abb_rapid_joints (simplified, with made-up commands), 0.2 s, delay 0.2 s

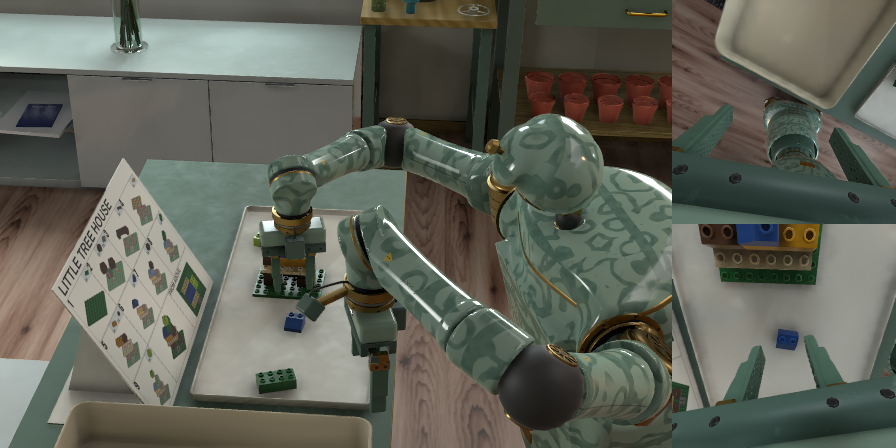R joints 94 65 -73 112 -134 122 95, 492 -332 878, 0 -1 -100, -100 3 0, 46. L joints 143 39 -99 106 162 -118 107, 462 164 1059, 0 0 -100, 0 -100 0, 110. Torso joints 191. Base. Camera 720 1307 2002, -16 -84 -52, -98 18 1
T_ROB_R: MoveAbsJ [94.4,65.3,-72.7,111.6,-134.1,121.8,94.9], v10, fine, tool0;
T_ROB_R: g_MoveTo 46.0;
T_ROB_L: MoveAbsJ [142.9,38.9,-99.2,106.3,161.6,-118.4,106.7], v10, fine, tool0;
T_ROB_L: g_MoveTo 110.0;
Set_torso [190.6];
Set_base [0.0,0.0,0.0];

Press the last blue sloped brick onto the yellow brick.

T_ROB_R: MoveAbsJ [88.6,62.5,-70.3,112.1,-136.8,120.3,114.8], v150, fine, tool0;
Set_base [-0.1,0.1,0.0];
